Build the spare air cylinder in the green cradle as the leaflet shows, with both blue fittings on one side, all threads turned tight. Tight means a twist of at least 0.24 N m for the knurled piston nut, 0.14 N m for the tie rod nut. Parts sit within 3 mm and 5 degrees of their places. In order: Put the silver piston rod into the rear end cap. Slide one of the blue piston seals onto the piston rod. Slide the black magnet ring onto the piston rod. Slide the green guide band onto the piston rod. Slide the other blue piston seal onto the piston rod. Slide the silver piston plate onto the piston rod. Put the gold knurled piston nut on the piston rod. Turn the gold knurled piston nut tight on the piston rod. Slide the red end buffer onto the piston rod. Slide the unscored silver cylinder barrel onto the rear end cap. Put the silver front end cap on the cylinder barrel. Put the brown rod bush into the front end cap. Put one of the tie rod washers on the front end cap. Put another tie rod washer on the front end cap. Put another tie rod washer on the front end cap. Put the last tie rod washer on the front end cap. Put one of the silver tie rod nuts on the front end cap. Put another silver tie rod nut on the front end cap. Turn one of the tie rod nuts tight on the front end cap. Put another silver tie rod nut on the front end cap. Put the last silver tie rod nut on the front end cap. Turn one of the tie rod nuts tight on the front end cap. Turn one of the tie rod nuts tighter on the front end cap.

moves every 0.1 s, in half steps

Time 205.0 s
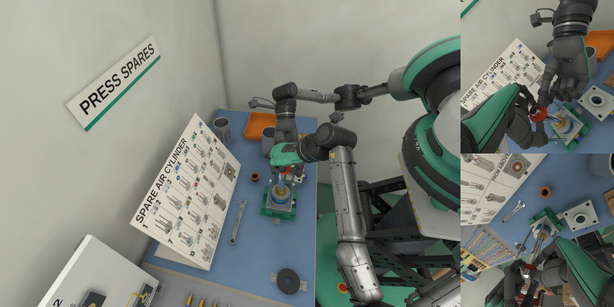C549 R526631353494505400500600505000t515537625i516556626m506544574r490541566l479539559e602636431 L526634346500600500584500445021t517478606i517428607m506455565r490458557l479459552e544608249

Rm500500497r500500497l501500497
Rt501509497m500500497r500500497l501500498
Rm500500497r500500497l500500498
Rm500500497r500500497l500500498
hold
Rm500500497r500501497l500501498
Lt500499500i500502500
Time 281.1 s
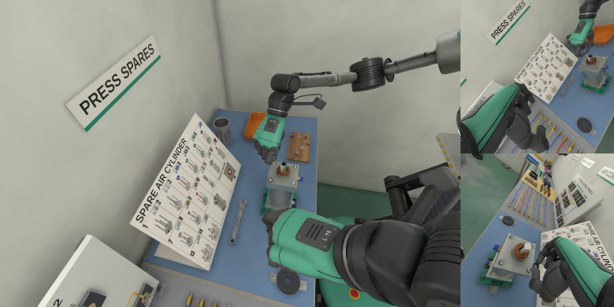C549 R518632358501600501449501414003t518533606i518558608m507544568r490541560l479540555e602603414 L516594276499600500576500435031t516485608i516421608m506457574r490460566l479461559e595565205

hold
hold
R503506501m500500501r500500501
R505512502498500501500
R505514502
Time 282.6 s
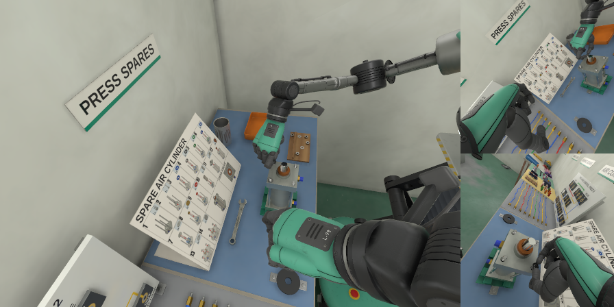C549 R518637358500600500449500414003t518533606i518558608m507544567r490541560l479541554e603605414 L517594276499600500576500435031t516485608i516421608m506457574r490460566l479461559e596565205

hold
hold
hold
R500504500
R500508500
R500510500
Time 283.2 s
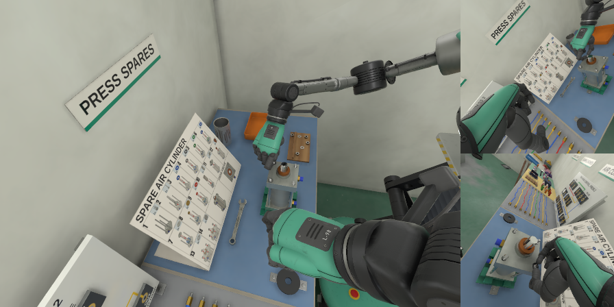C549 R518639358500600500449500414003t518533606i518558608m507544567r490541560l479541554e604605414 L517594276499600500576500435031t516485608i516421608m506457574r490460566l479461559e596565205

R500510500t500501500i501498499
Ri500499500
Rt500499500i500501500
Rt500498500i499502500
Rt500497500i499503500
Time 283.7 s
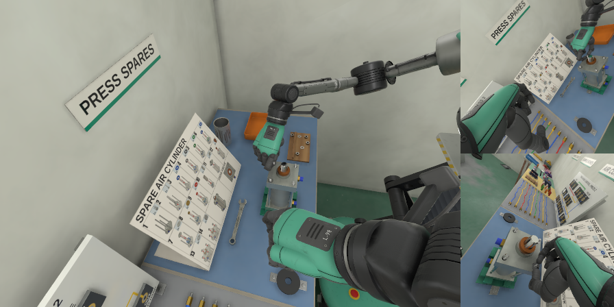C549 R518640358500600500449500414004t518532606i518559607m507544567r490541560l479541554e604606413 L517594276499600500576500435031t516485608i516421608m506457574r490460566l479461559e596565205

Rt500497501i499504501
Rt500495501i499506501
Rt500495501
Ri499505501
Rt500497500
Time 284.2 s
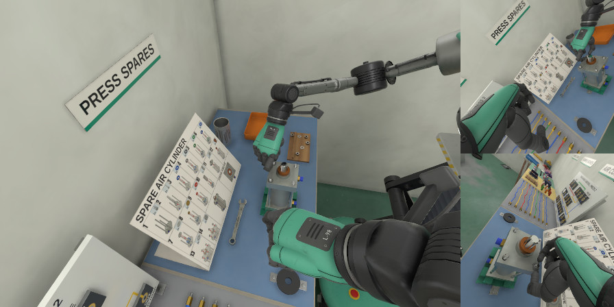C549 R518640358500600500449500414013t518527607i518564607m507544567r490541560l479541554e604606413 L517594276499600500576500435031t516485608i516421608m506457574r490460566l479461559e596565205

R500500500t500501500
R500490500
R500478500t500502500
R500472500m500500502r500500501l500499501
R500474500i500499500m500499504r500500502
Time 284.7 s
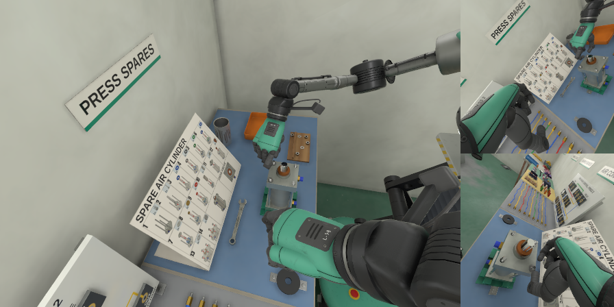C549 R518635358500600500449500414012t518528607i517566608m507544569r490541561l478540555e603605414 L516594276499600500576500435031t516485608i516421608m506457574r490460566l479461559e596565205

R501484502m500499505l500500502
Rr500500502l500500502
R500498500m500500503r500500502
Rr500500502l500500502
R501498502t499498500i500502500r500500502
R504490512500498500500l501500502
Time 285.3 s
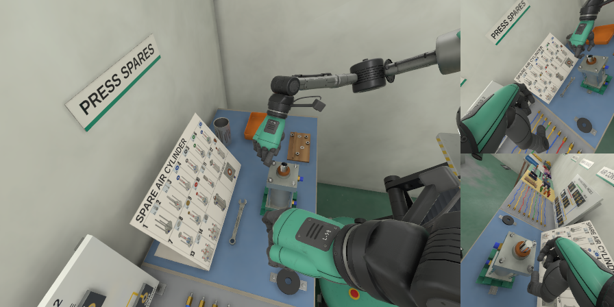C549 R518634359500600500449500414013t517527607i517566608m507543574r490541565l478540558e603604414 L517594276499600500576500435031t516485608i516421608m506457574r490460566l479461559e596565205

R508484530500494500500r500499501
R518488558500490500500r500499501
R527500581500486500500l500499501
R536518589500482500500
R543534586500482500500
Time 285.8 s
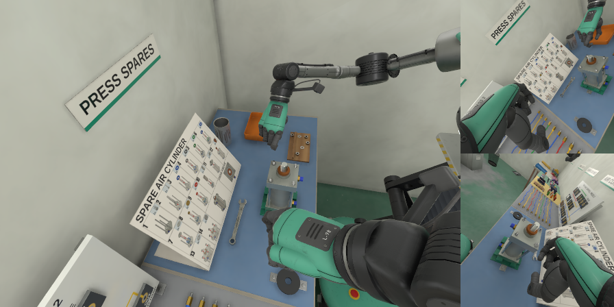C549 R525634377499600500460499408014t517526607i517567608m507543574r490540566l478539560e609603422 L517594277499600500576500435031t516485608i516421608m506457574r490460566l479461559e596565205

R548546579500482500500
R552552572500482500500
R553558565502482499500
R555562562501482497500
R555564557499482498500
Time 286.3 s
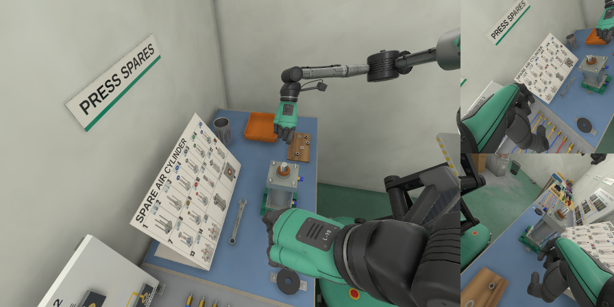C549 R540650396500600500476500403014t517526607i517567608m507543574r490540566l478539560e623606431 L517594276499600500576500435031t516485608i516421608m506457574r490460566l479461559e596565205

R555568553500482500500
R556570550500482500500
R555570548500482500500e537500515
R555568547502482499500
R551566544502484499500
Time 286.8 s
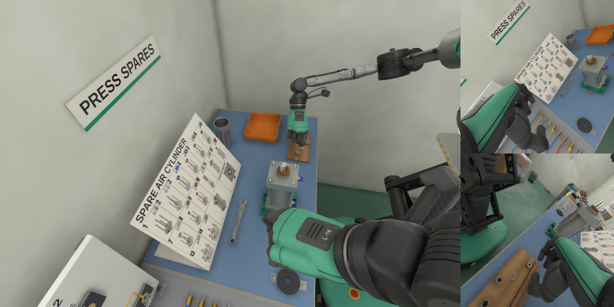C549 R555669409500600500493500400014t517526607i517567608m507543574r490540566l478539560e634608435 L517594276499600500576500435031t516485608i516421608m506457574r490460566l479461559e596565205

R538556530500488500500
R520540517
R507520505
hold
hold
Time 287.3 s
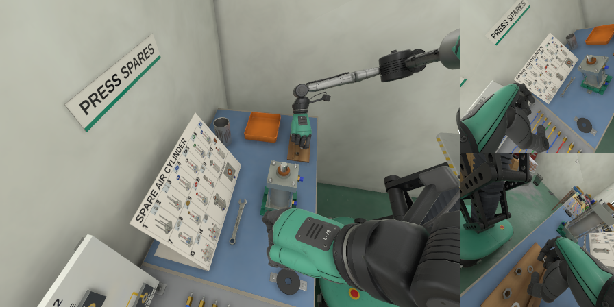C549 R559676413500600500497500400014t517526607i517567608m507543574r490540566l478539560e637609435 L517594276499600500576500435031t516485608i516421608m506457574r490460566l479461559e596565205

hold
R499516498
R497532499501498497500
R499534498
R499528498500500500500
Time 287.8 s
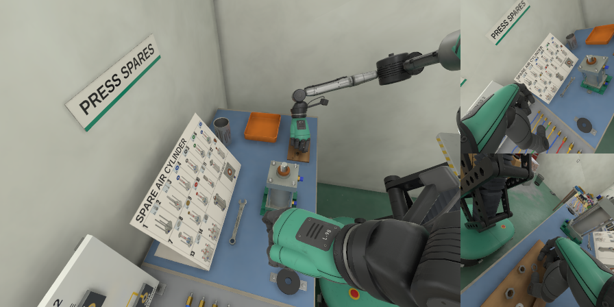C549 R559682412501600500498500400014t517526607i517567608m507543574r490540566l478539560e635611433 L516594276499600500576500435031t516485608i516421608m506457574r490460566l479461559e596565205

R500516500
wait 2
Ri499501500
Rt501503500i500498500
R502504499t500505500i500496500
R502504499
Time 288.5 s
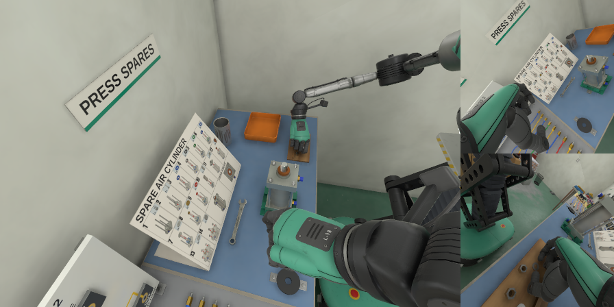C549 R559683412500600500497500400011t517528606i518565607m507543574r490540566l478539560e635611432 L517594276499600500576500435031t516485608i516421608m506457574r490460566l479461559e596565205

Ri500496501
Ri500496501
Rt500502501i500496501
Rt501502500i501496500
Rt501503500i501495500
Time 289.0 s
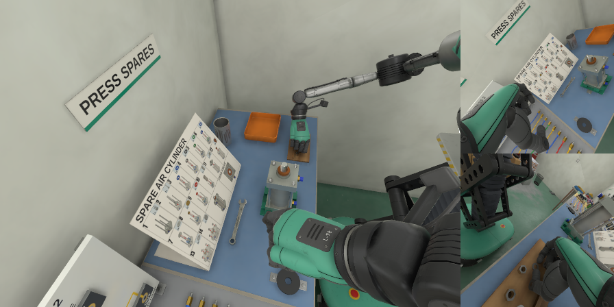C549 R559683412500600500497500400004t517532606i518560607m507543574r490540566l478539560e635611432 L517594276499600500576500435031t516485608i516421608m506457574r490460566l479461559e596565205

Rt500503500
Rt500499500i499500500
Rt500502499i500498499m500500498r500500499l501501498
Rt500502498i500497498m500500497r500500497
Rt501503499m500500497l501500497
Ri501496499m500500497r500500497l500500497
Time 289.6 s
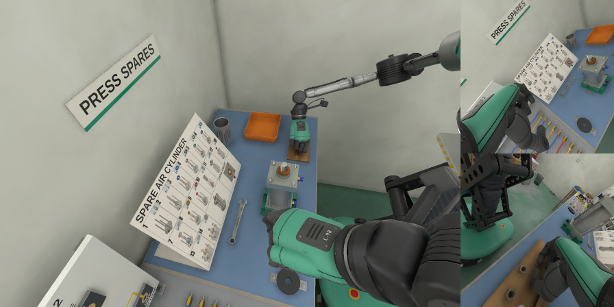C549 R559683412500600500497500400002t517534606i518558607m507543571r490540563l479539558e635612432 L517594276499600500576500435031t516485608i516421608m506457574r490460566l479461559e596565205

R501502502m500500497r500500497
R501494502m500500497r500500497l500500498
R503482501m500500497r500500497l501501498
R500468500
R498460496m500500497r500501498l500501498
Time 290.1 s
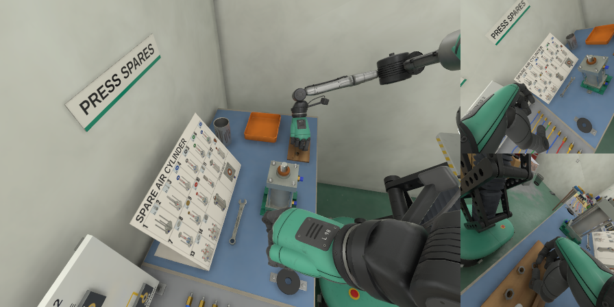C549 R559680412500600500497500400002t518533606i519558608m507543567r490540559l479540554e636610433 L516594277499600500576500435031t516485608i516421608m506457574r490460566l479461559e596565205

R491446478500504500500
R484432454500508500500
R478424442500512500500m500501499r500501499
R475422436500514500500
R476422434500514500500
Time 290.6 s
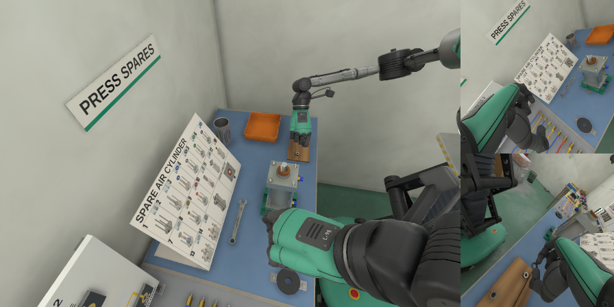C549 R554662400500600500489500401003t518533606i519558608m507544564r490541558l478541553e635608435 L517594276499600500576500435031t516485608i516421608m506457574r490460566l479461559e596565205

R476424434499514498500
R476424434499512498500
R474422435500512500500e465490493
R474422435500514500500e462488492
R475422432500514500500
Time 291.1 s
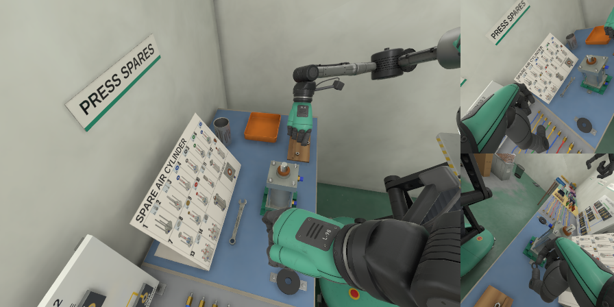C549 R547640382501600501476501403003t518533606i519558608m507544564r490541558l478541553e627606433 L517594276499600500576500435031t516485608i516421608m506457574r490460566l479461559e596565205

R476424434500514500500
R475424432498514501500
R472432427498514501500
R470444421500514500500
R465462412500514500500
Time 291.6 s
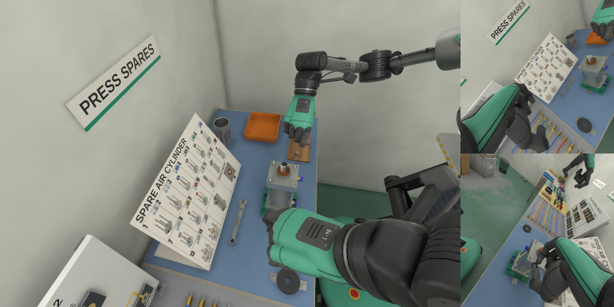C549 R539622362501600501464501407003t518533606i519558608m507544564r490541558l478541553e612603425 L517594277499600500576500435031t516485608i516421608m506457574r490460566l479461559e596565205

R464478406498514501500
R465494403498514501500
R466510410500514500500
R478540437500514500500
R489566470499512503500
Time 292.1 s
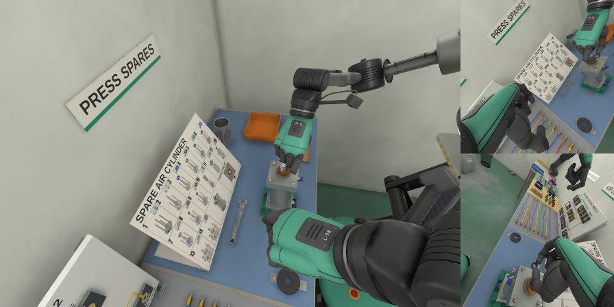C549 R530622339501600501452501412003t518533606i519558608m507544564r490541558l478541553e600603411 L516594276499600500576500435031t516485608i516421608m506457574r490460566l479461559e596565205

R498566492
R501546502498502501500
R499522503500502500500
hold
hold
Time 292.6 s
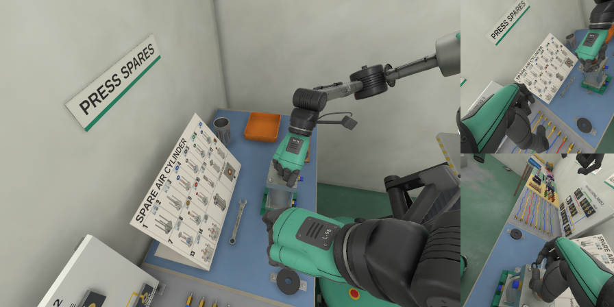C549 R530633338501600500449501414003t518533606i519558608m507544564r490541558l478541553e603607410 L517594277499600500576500435031t516485608i516421608m506457574r490460566l479461559e596565205

hold
R501504502
R500510504498500501500
R500512504
R499510503
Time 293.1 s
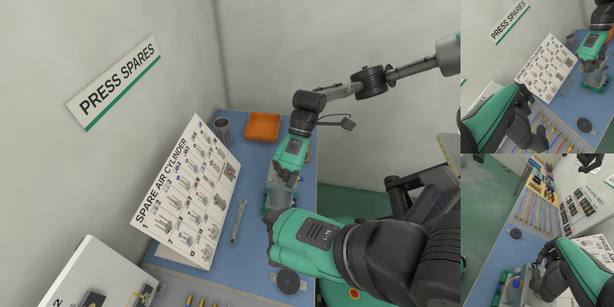C549 R530634338500600500449500414003t518533606i519558608m507544564r490541558l478541553e604608410 L517594276499600500576500435031t516485608i516421608m506457574r490460566l479461559e596565205

R500506500
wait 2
R500500500
hold
R497502499
R495506498
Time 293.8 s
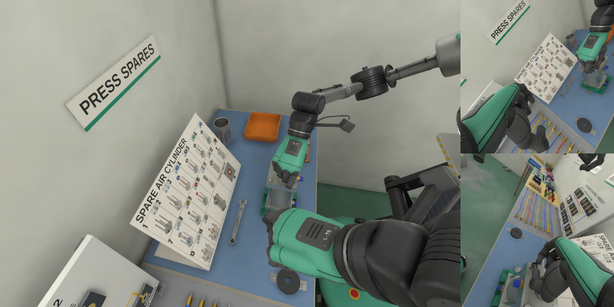C549 R529636338500600500449500414003t518533606i519558608m507544564r490541558l478541553e604608410 L517594276499600500576500435031t516485608i516421608m506457574r490460566l479461559e596565205

R495508498
R497506499
R498506501
R500506500
Rt499504498i500495498r499501500
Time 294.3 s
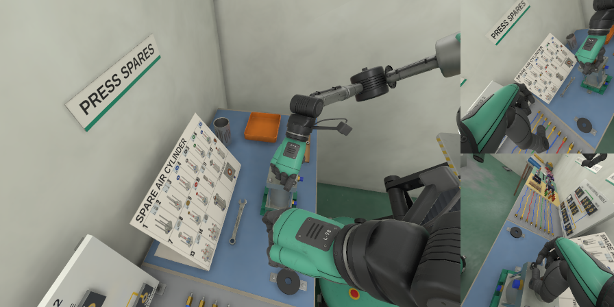C549 R529638338500600500449500414003t518533607i519558608m507544564r490541558l478541553e604609409 L517594276499600500576500435031t516485608i516421608m506457574r490460566l479461559e596565205

hold
R500500500
Rt500503499i501497498m500500501
Rt500502499m500500502r500500501l500500501
Rm500500503r500499502
